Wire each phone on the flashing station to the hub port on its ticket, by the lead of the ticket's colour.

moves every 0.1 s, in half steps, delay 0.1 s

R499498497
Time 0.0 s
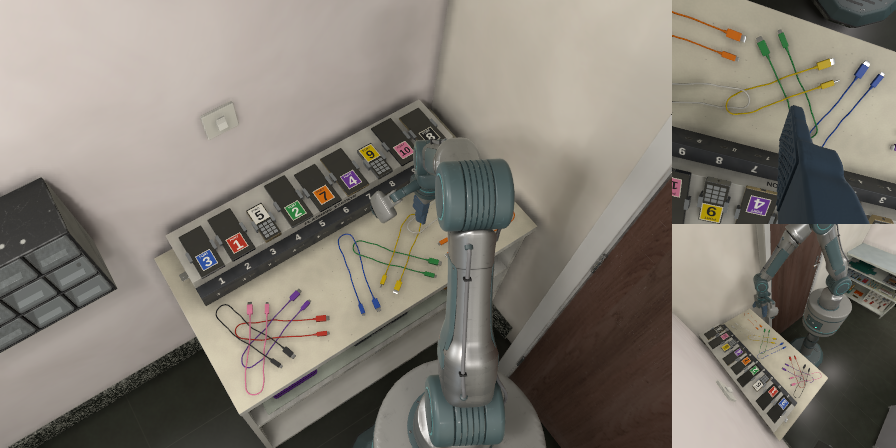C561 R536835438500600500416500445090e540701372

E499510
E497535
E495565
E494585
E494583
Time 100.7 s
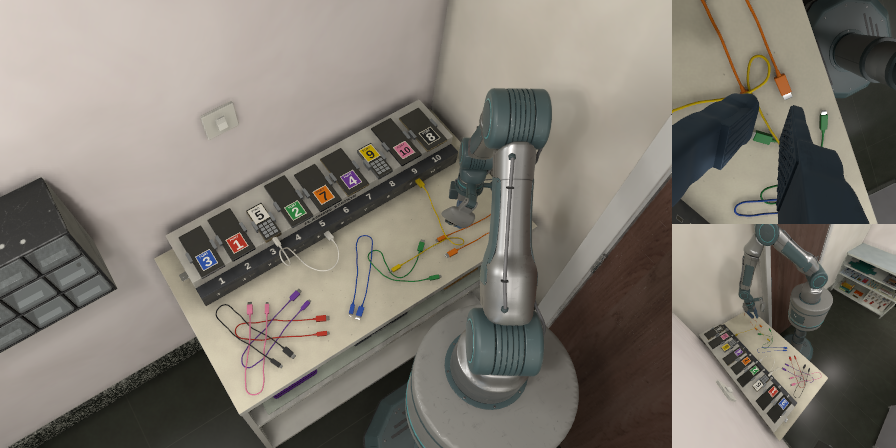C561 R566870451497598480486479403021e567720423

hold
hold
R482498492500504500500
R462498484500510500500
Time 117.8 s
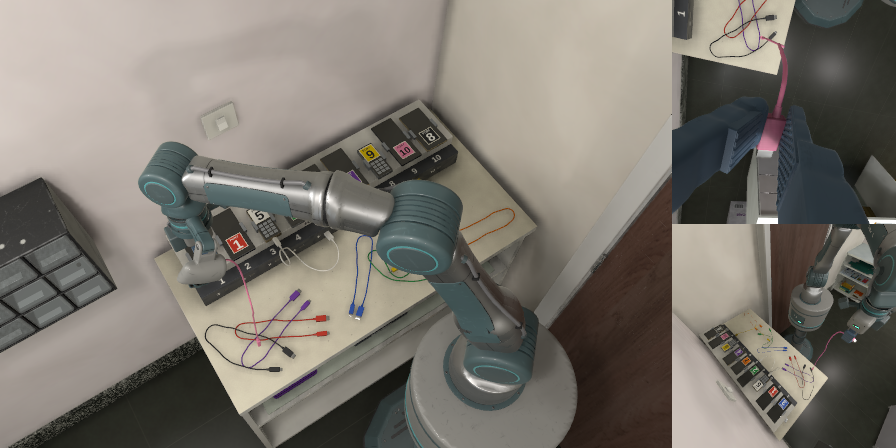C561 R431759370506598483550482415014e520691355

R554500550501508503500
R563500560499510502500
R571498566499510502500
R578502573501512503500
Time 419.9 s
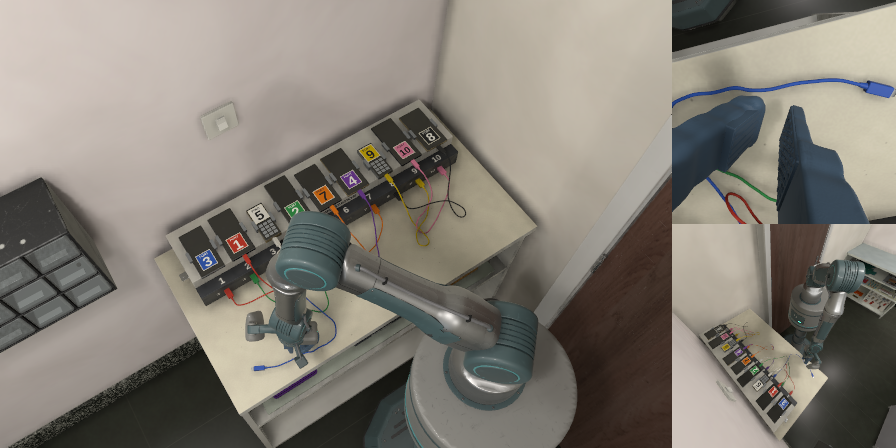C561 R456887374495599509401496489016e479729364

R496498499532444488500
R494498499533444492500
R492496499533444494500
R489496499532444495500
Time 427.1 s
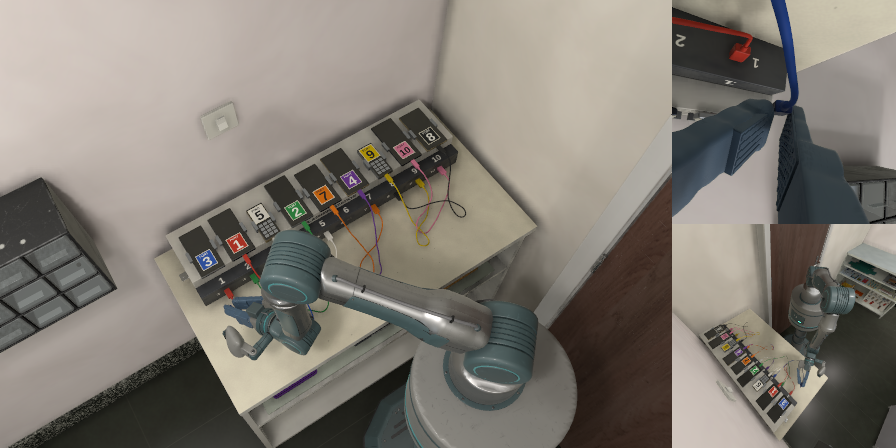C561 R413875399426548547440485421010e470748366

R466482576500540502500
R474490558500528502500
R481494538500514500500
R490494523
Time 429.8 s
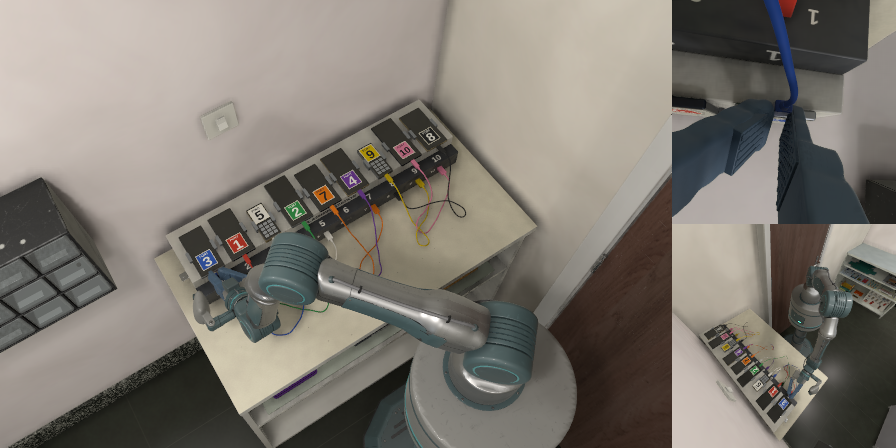C561 R403875419443547567420484443010e469753368

R496496511498500505500
R494496514496500506500
R493496517497500508500
R491496521500500504500
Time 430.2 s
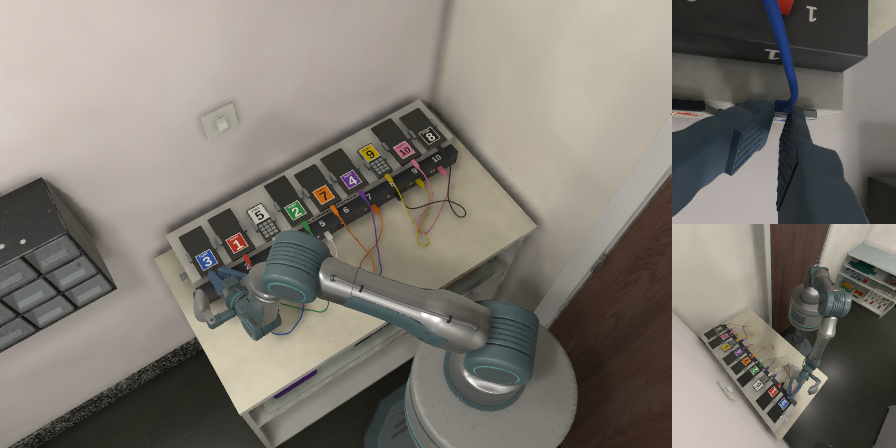C561 R402874420441547566420480443010e470753369

R489496520503502498500
R488496519506502494500
R487494518508500494500
R488496518
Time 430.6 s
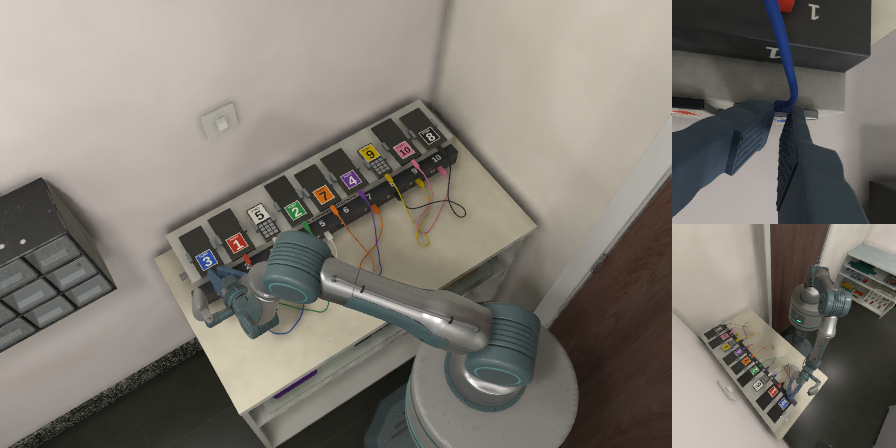C561 R402874420443549566419483443009e470753369

R492498518
R497498511
R501498504
R504498499
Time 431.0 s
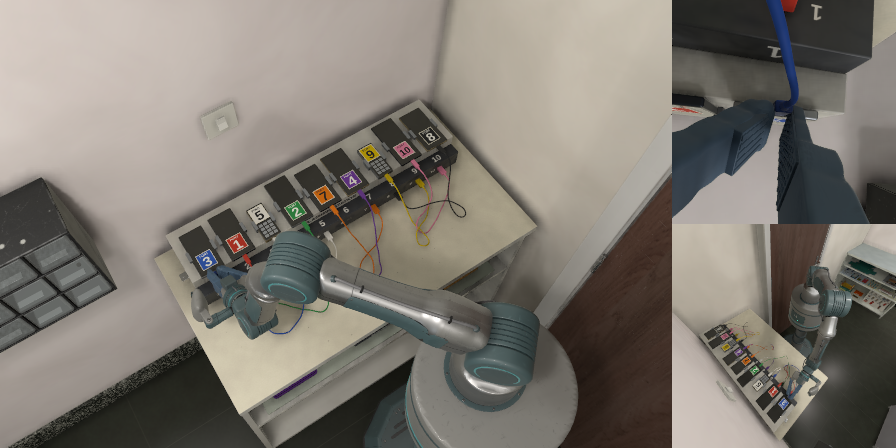C561 R402874420443548567420485443009e470753369

R506498498
hold
hold
R504498498502500499510
R504498498500500500507
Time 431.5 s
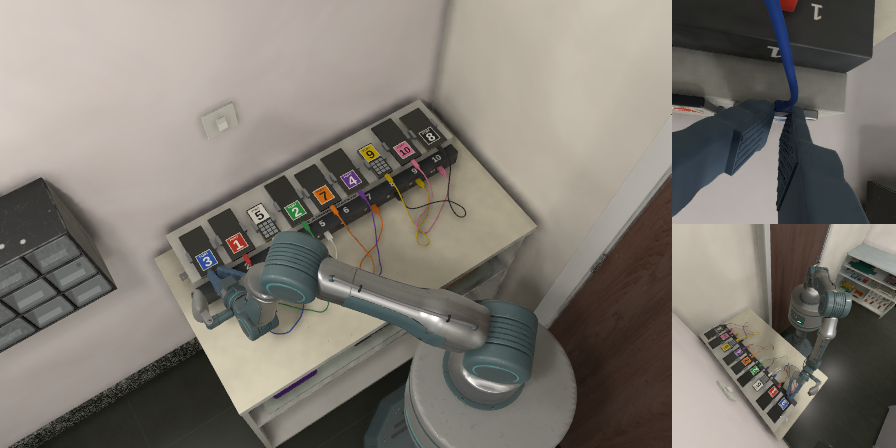C561 R402874420443547567420485443010e469753368

R504496498500500500500
hold
R504496498
hold
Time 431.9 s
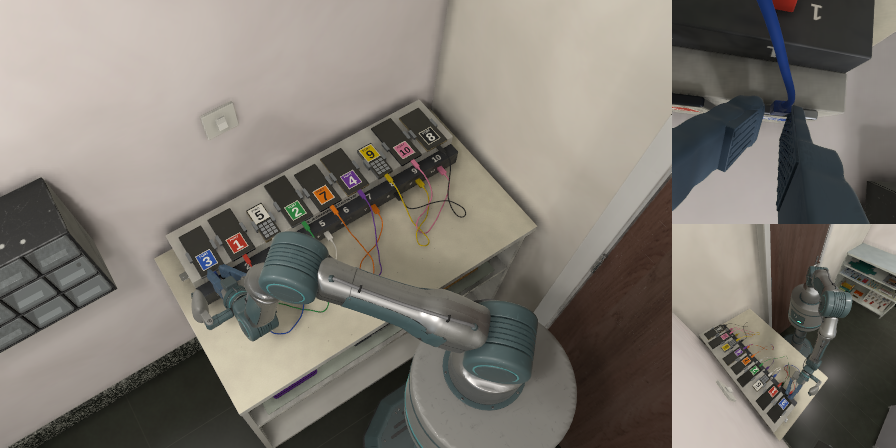C561 R402874420443547567420485443017e469753368

R506492495499500498513
R515482493497500497500
R531466492491502493500
R551450495483506489500
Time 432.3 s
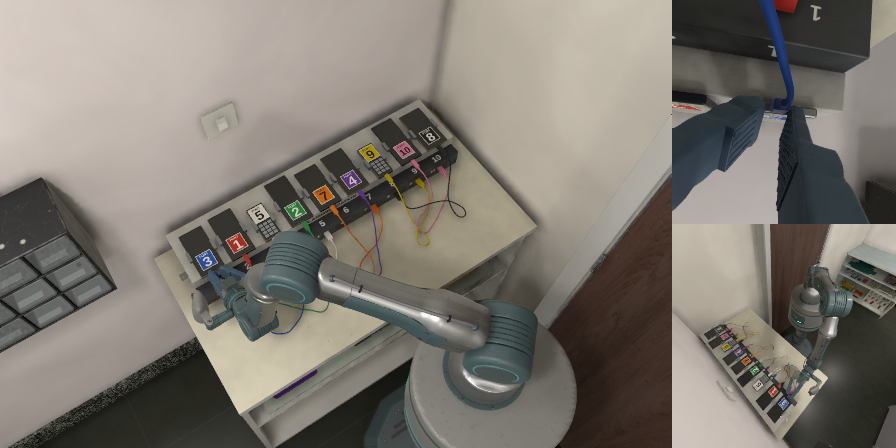C561 R403873419444548567419485443017e470751368

R571442504475510484500
R587444516467512480500
R597450527461516481500
R602452530459520486500
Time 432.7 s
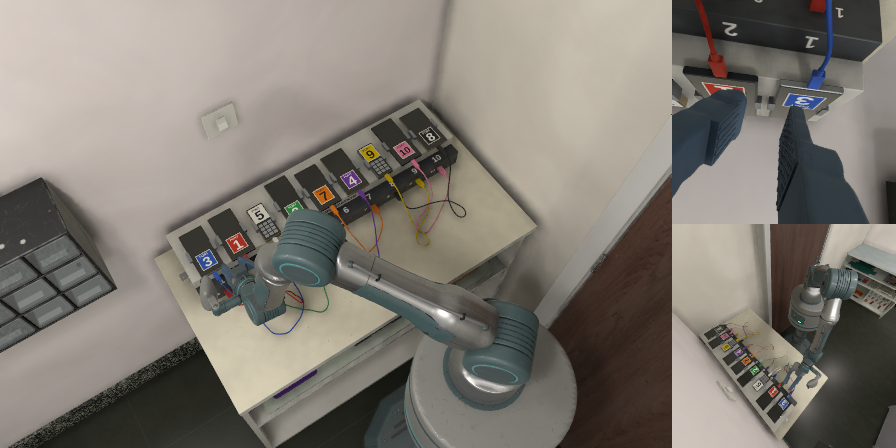C561 R416863420453564561415485450030e479732370

R602454530457520490500
R602452529454520494500
R600450529454520499500
R599450530454522504500
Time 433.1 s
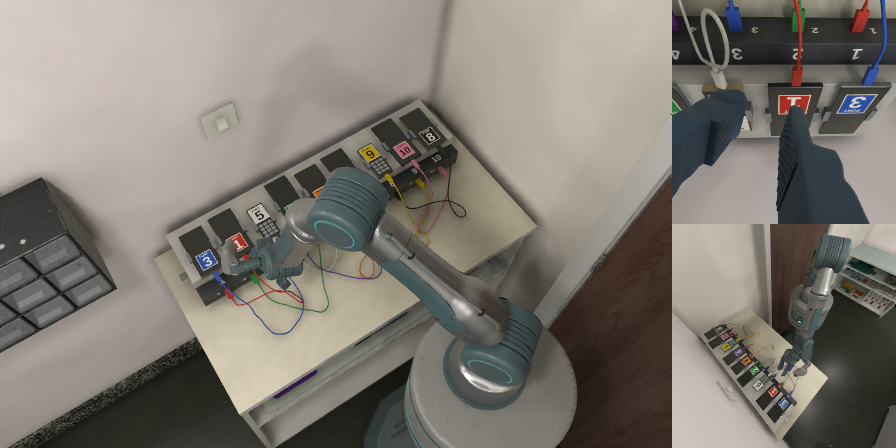C561 R436854426466583544408479468030e496714378

R600452530454522508500
R602452529455522512500
R601452528457524516500
R597452528459524520500
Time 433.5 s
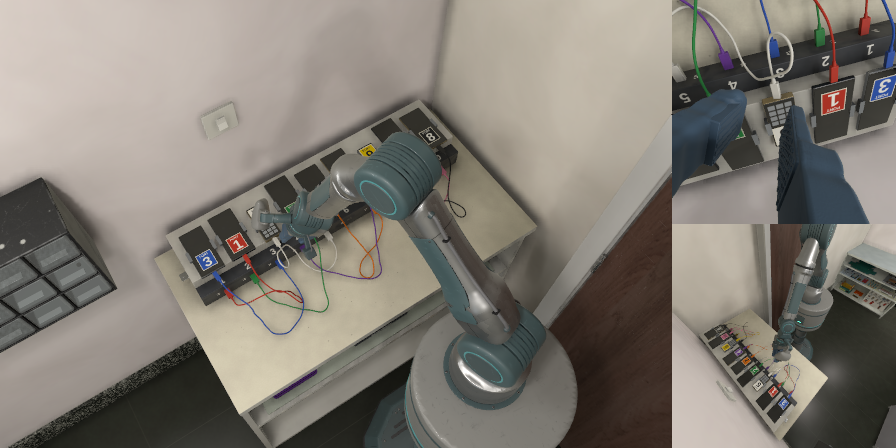C561 R455844432466592521406468491030e516703385

R590454528461522520500
R579456524466520521500
R562466518474516519500
R543474512482512515500
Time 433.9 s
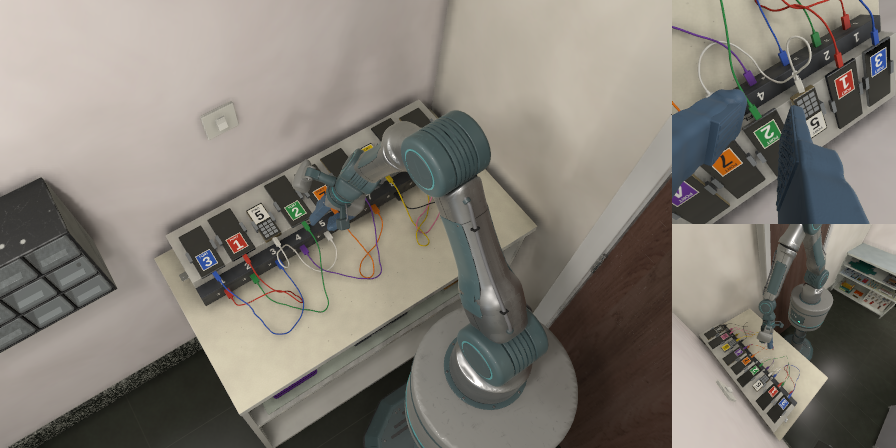C561 R473835438454589503412455516030e533698390

R525484507490508508500
hold
hold
hold
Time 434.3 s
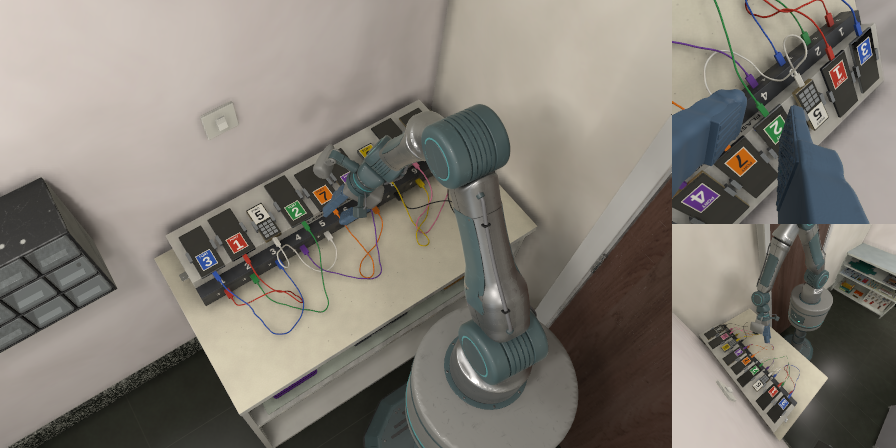C561 R479831440448585498417450526030e538697392

R502498499500500500500
R499500498
R489506494505496496500
R475514487511492491500
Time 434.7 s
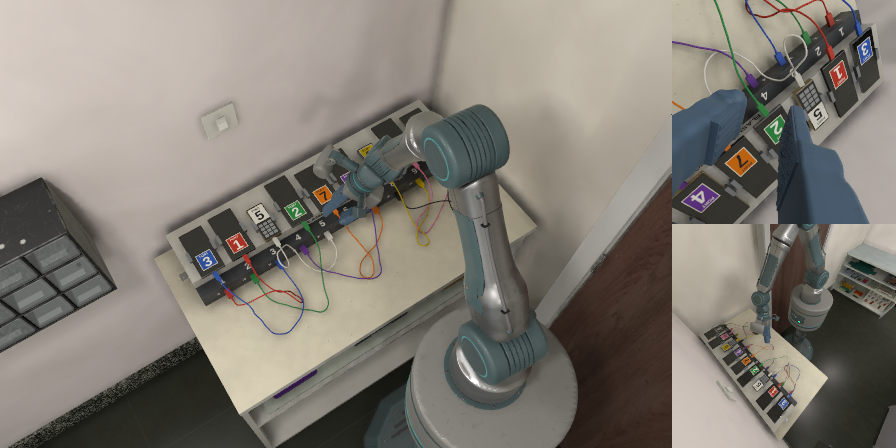C561 R479831440448585498417450526030e538697392

R452526480521488482500
R433536474529484477488
R416542470538478477500
R409546467541476478500
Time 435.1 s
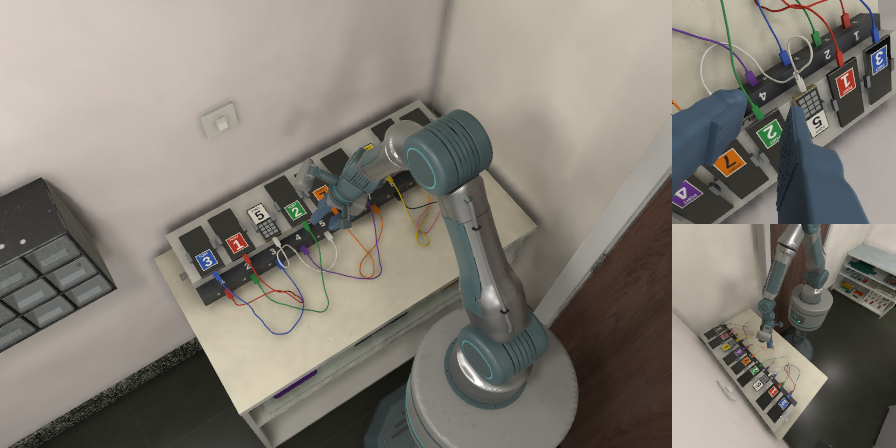C561 R470837437458591506410457513029e529699390

R405548466545478481500
R405548467548478484500
R405546467549478488500
R402542469547478493500
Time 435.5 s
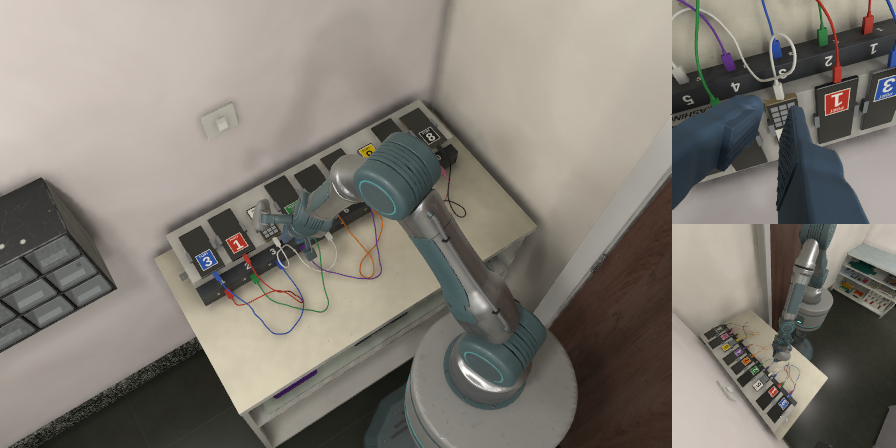C561 R451847431469591528405472486018e510706383

R400542469548480497500
R400542468550482502500
R401544468550482506500
R402542468547482512500
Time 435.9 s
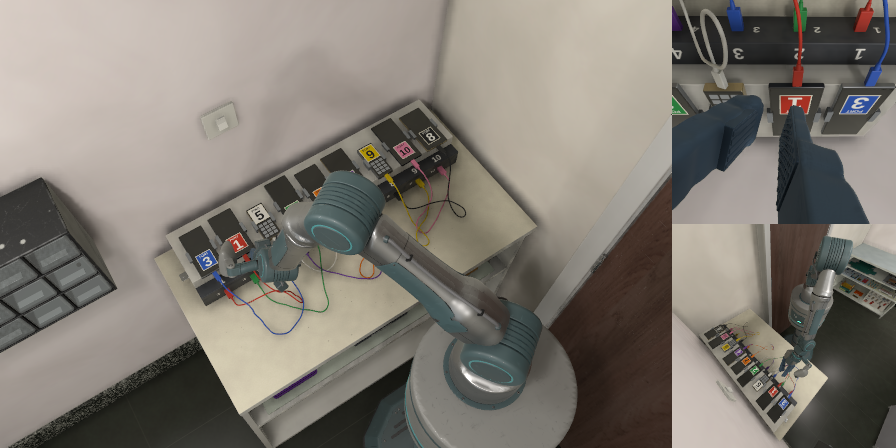C561 R430857424466578552408484464018e490719374

R411538470543484515500
R422532475536486516500
R445524481527490514500
R468516489518494511500
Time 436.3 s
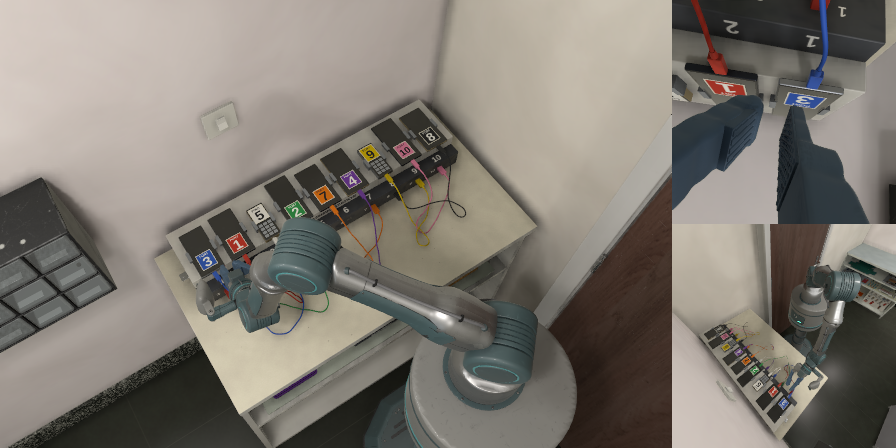C561 R411865418453556568414490450018e474739365

R488506497510496505500
hold
hold
hold
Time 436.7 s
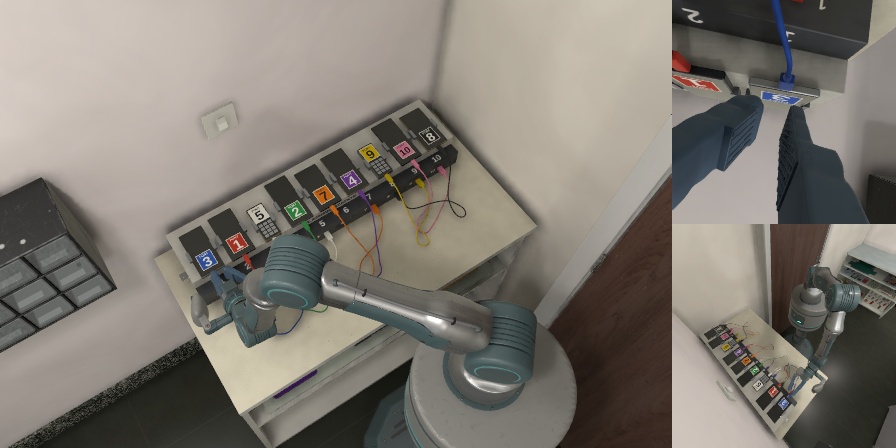C561 R406868416449548571416491446018e470746363

hold
hold
R495504505497498505503
R488510513497494507500
R484518517498494507500
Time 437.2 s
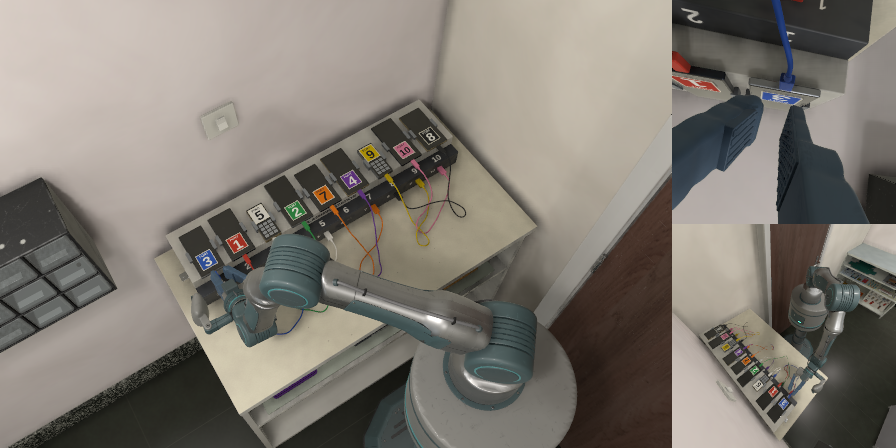C561 R406868417448548571417489446018e470746364

R485522513498494507500
R489522506
R497518503498498501482
R500508500
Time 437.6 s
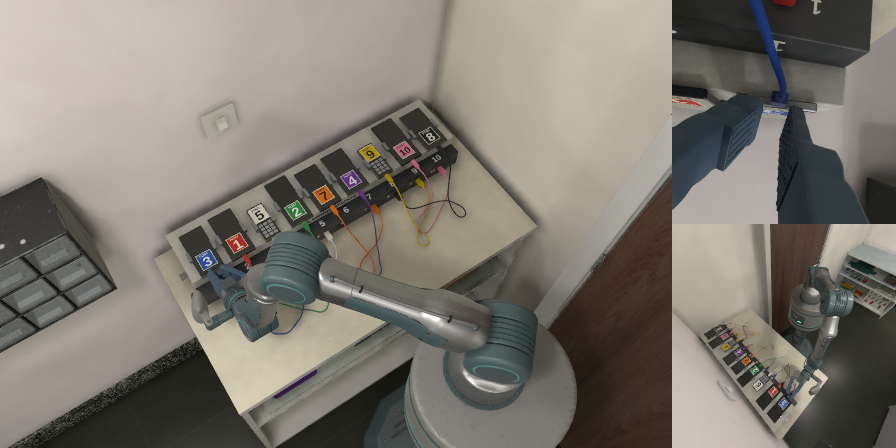C561 R402873419443547568419485443021e469752367

R504502500
hold
hold
hold
